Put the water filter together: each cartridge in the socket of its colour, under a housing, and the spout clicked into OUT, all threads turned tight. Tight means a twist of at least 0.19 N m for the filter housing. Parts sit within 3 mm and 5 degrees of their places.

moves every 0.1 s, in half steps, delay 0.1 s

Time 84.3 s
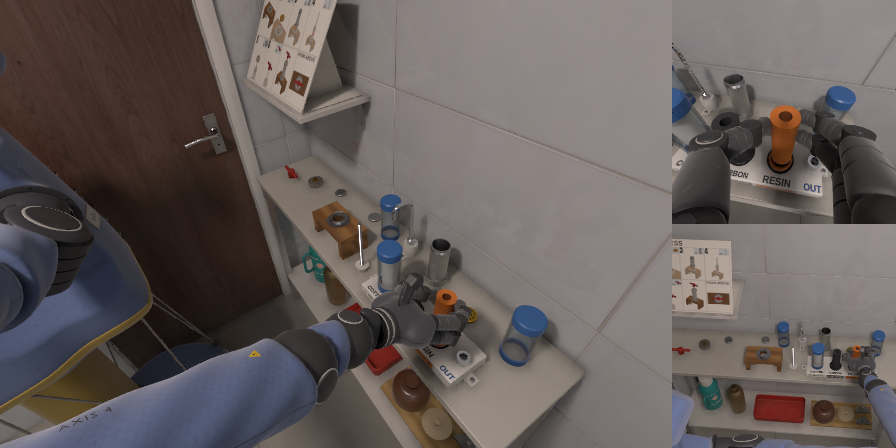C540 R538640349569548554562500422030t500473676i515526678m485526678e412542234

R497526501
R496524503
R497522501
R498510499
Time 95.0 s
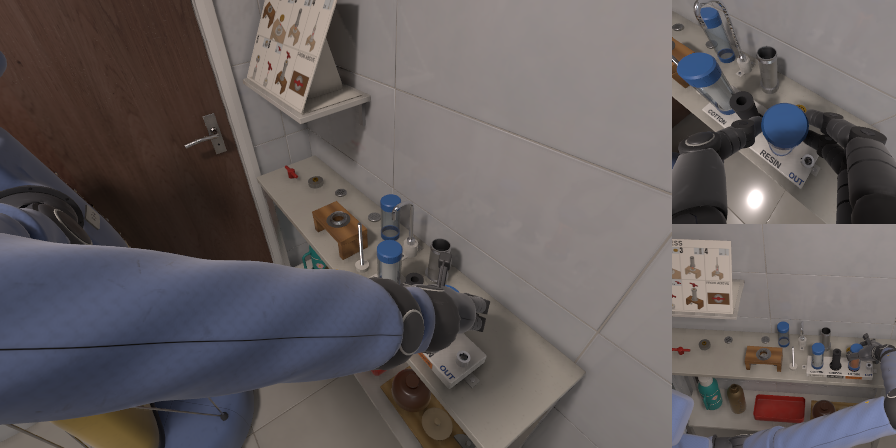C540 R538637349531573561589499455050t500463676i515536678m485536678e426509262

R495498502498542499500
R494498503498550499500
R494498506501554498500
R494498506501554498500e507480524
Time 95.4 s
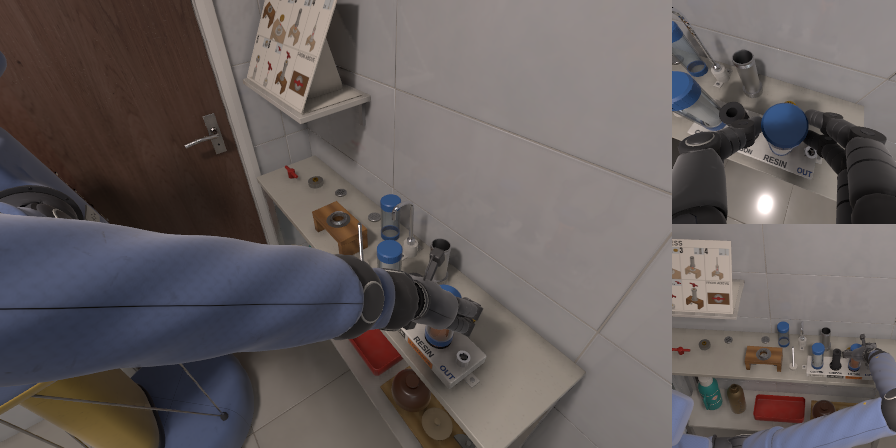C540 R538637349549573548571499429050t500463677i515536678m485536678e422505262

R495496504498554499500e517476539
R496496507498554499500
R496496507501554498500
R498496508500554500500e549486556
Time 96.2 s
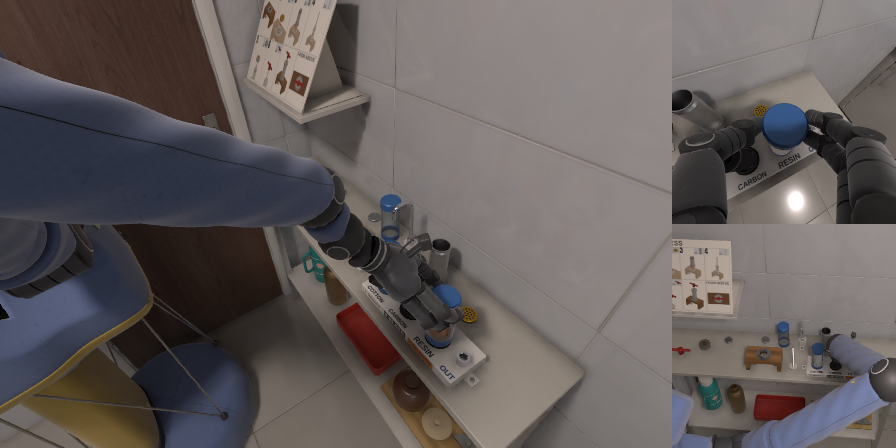C540 R538638350568573501503499400050t500463677i515536678m485536678e435500279

R498494499
hold
Rt500511497i500492498m500491498
Rt500504499i500497499m500497499
Rt500499500i500501500m500501500
Rt500498500i500502500m500502500
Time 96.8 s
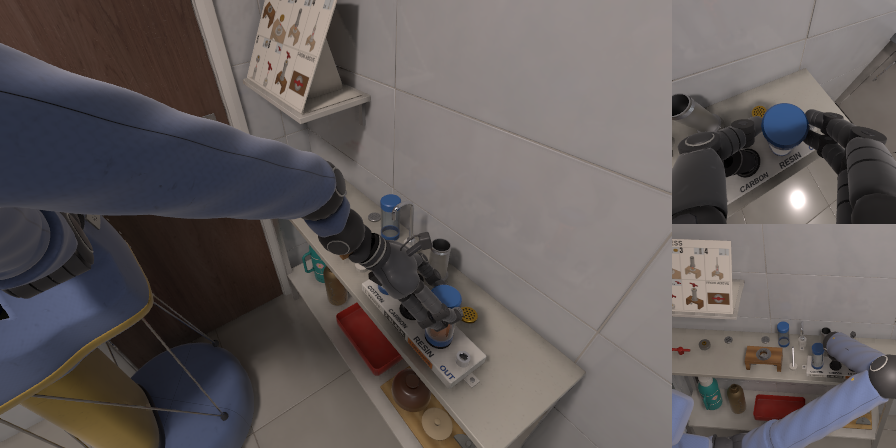C540 R538637350568573499500499400052t500462677i515537678m485537678e437500280

Rt500497500i500503500m500503500
R497494501t500496500i500504500m500504500
R497492501497496501500t500495500i500505500m500505500
R493482501489486512500
R490468501478474527500i500502500m500502500e484498487
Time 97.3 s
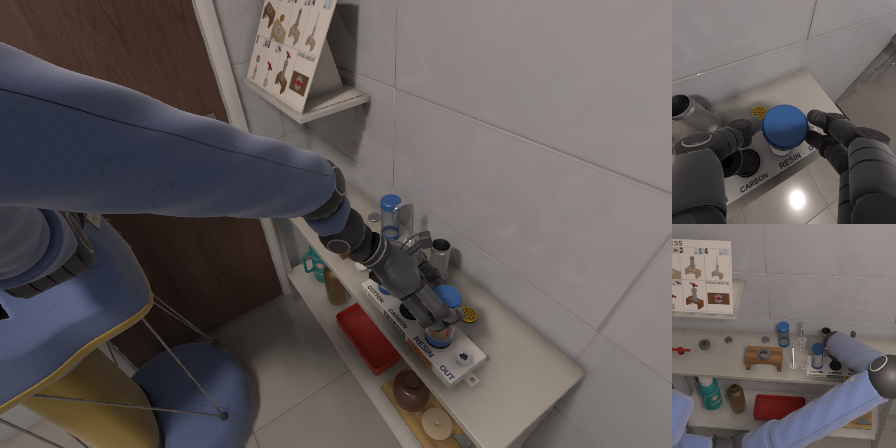C540 R538637350568573499501498400060t500458677i515540678m485541678e436499280

R490466501470458538500e492506485
R494472499467446548500e507492517
R503478499469440553500
R508480502475436555500
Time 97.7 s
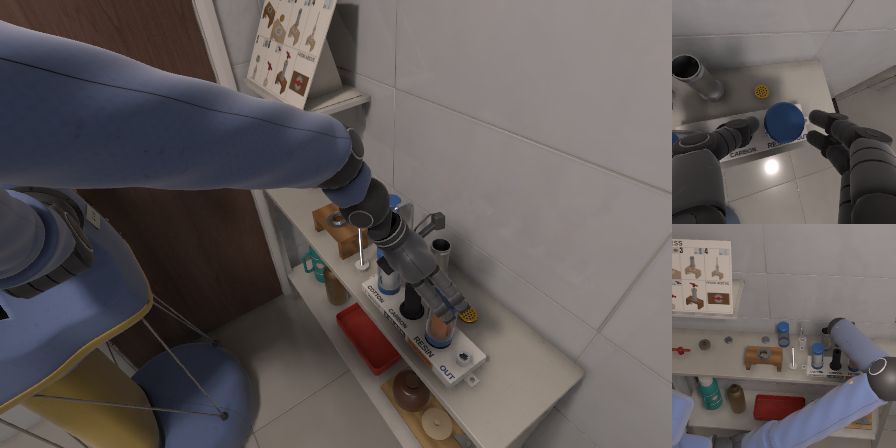C540 R536632350551586500527484405064t500456677i515542678m485543678e434497281

R515482501483436552500
R519486499489438549500e559496589
R513506500494454536500e564524558
R506530501497474521500e557538524
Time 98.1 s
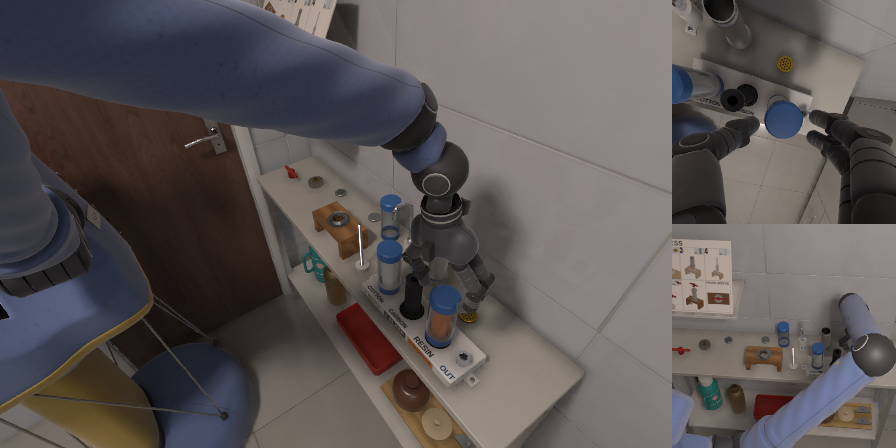C540 R539629349509600500576493436064t500456677i515542678m485543678e442492298

R499530497500488509500e536530508
R496510498
hold
hold
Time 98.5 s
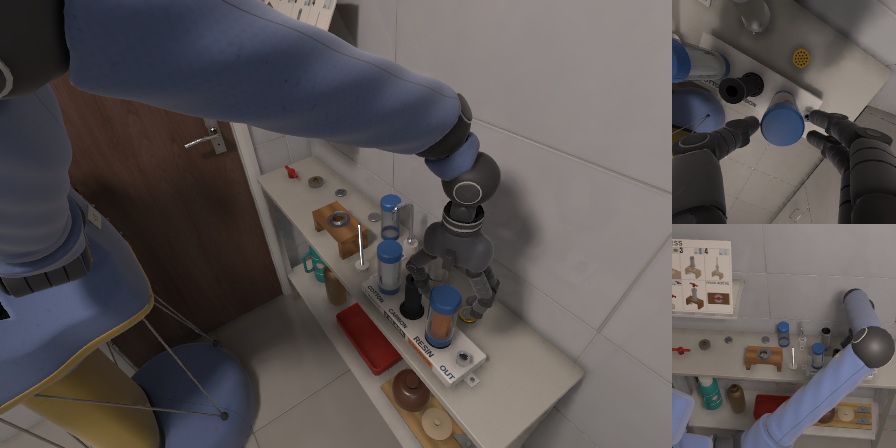C540 R540634349499600500584501446064t500456677i515542678m485543678e449496301

Rt500503500i500498500m500498500
R500500500t500505500i500495500m500495500
hold
Rt500505500i500495500m500495500
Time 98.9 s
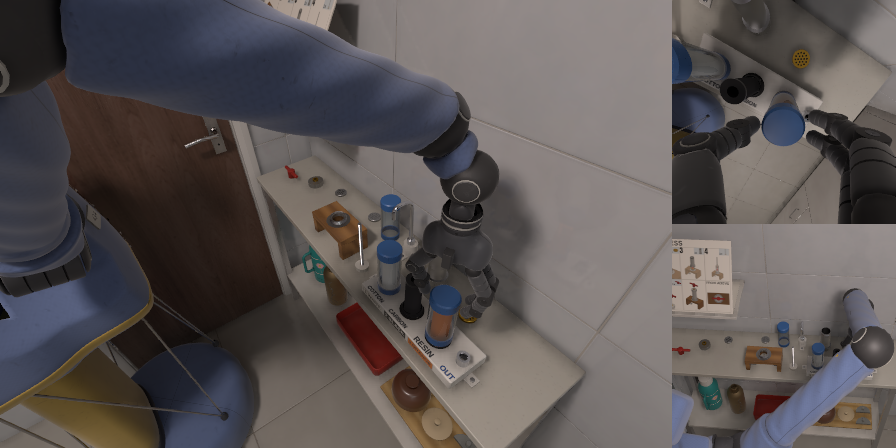C540 R540634349500600500584500446061t500458677i515541678m485541678e449496302

Rt500499500i500495500m500495500
Rt500499500i500495500m500495500
Rt500499500i500495500m500495500
R497498501500504500500i500495500m500495500
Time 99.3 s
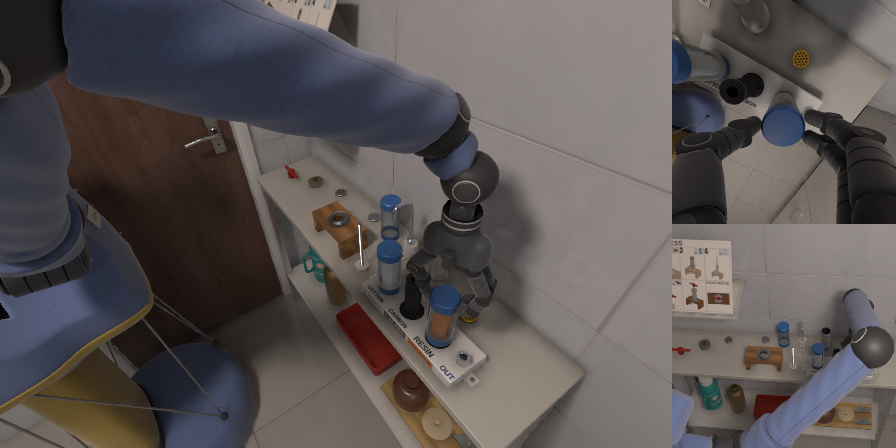C540 R540634349500600500584500446054t500459677i515536678m485536678e449496301

R496498500500520500500i500495500m500499500
R496496500500542500500t500503500i500499500m500498500
R496496500500568500500t500508499i500496499m500495499
R496498500500590500500t500512498i500493498m500491498
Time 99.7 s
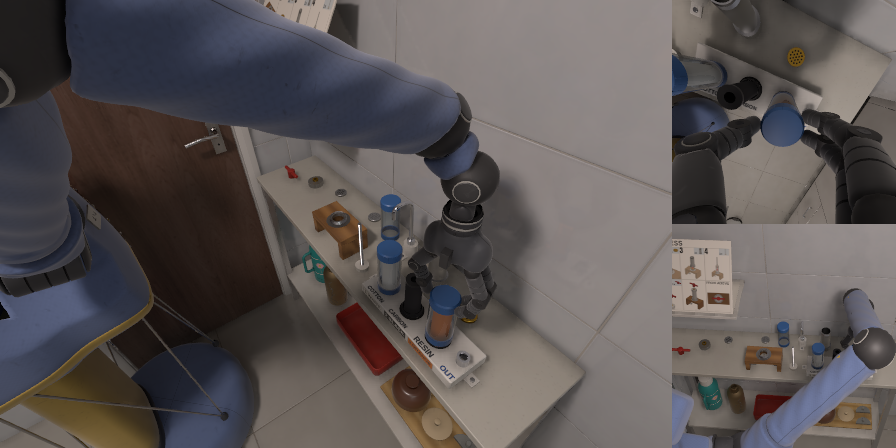C540 R540634349500600500574500433052t500458677i515532678m485534678e449498300

R496498500500598500500t500512497i500491497m500490497
R497498501500600500500t500513497i500489497m500489497
R497496501500600500500
R496496503500600500500i500490498
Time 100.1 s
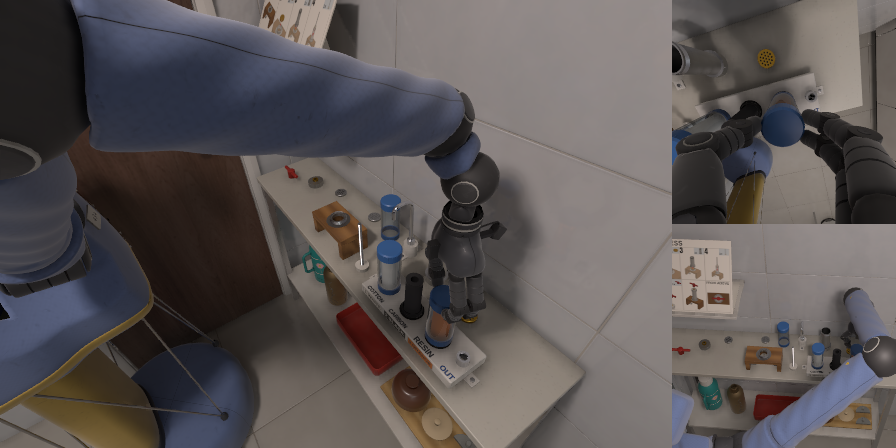C540 R540634349500600500513500401049t500461676i515532678m485533678e452505293

R496496503500600500500e520546472
R496496503500600500500
R499496502500600500500
R499496502500600500500
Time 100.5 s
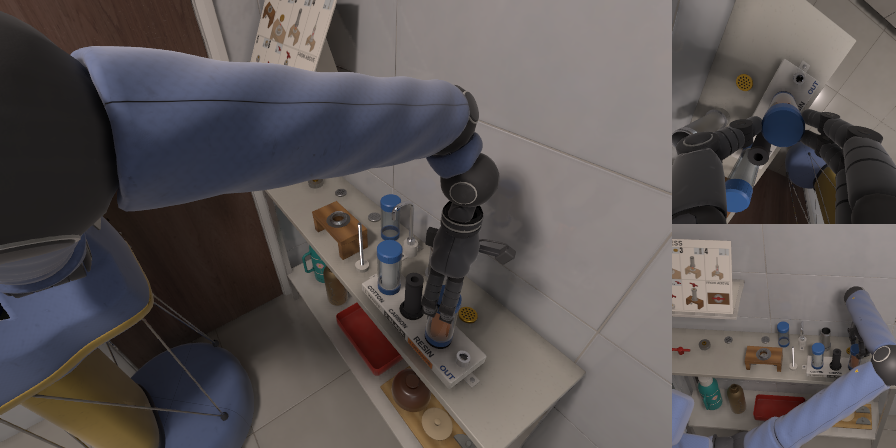C540 R539635349499600500441500419049t500461676i515532678m485533678e454513286

R498496504500600500500
R499498502501600498500
R499496502501600498500
R499496502500598500500
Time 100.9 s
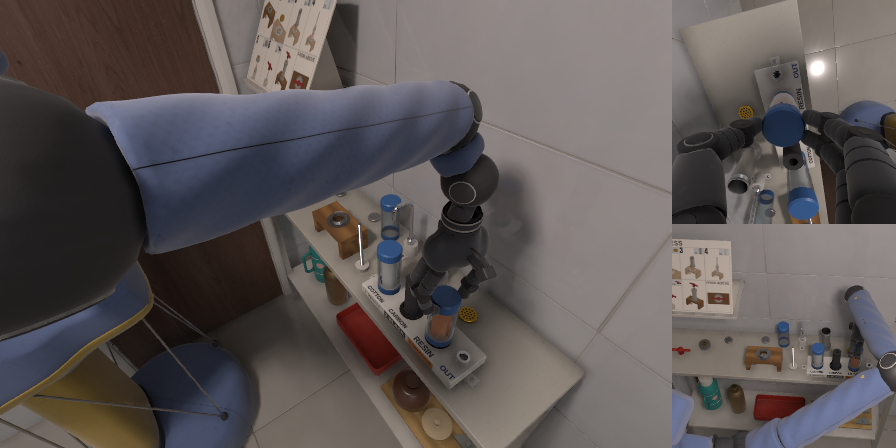C540 R539635349499600500402499482049t500462676i515532678m485534678e456520282

R501498503500596500500
R501498503498596499500
R500496500500596500500
R500498500501596498500
